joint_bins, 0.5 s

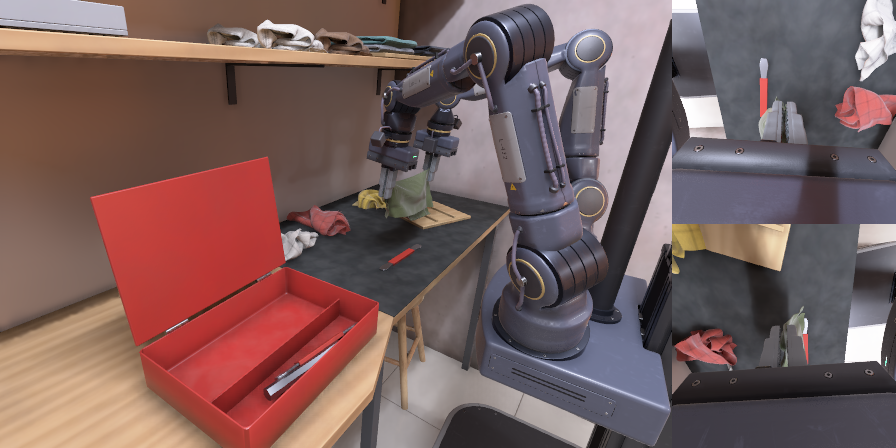R joints -34 11 -21 103 -20 66 117, 421 -184 195, 11 -1 -99, -99 11 -11, 7. L joints -33 26 0 92 -22 68 124, 444 40 197, 12 -1 -99, 99 -11 12, 5. Torso joints 440. Base. Camera 57 845 471, 51 -77 -38, -83 -56 2

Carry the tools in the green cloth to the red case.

140 153 123 121 121 79 124 18 133 150 119 118 112 88 129 2 128 128 128 128
